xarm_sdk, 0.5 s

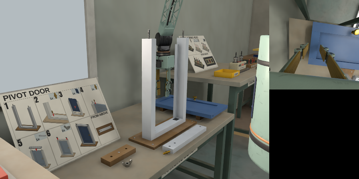R 809 -486 91, 0 0 -100, -100 -1 0, 56. Base. Camera -31 740 455, 64 -73 -23, -75 -66 -1
arm.set_servo_cartesian([809.3, -485.7, 90.5, -180.0, -0.1, -89.6])
arm.set_gripper_position(268)
base.move(0.0, 0.0, 0.0)

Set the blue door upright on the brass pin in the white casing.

arm.set_servo_cartesian([809.5, -485.8, 65.6, -180.0, -0.1, -89.5])
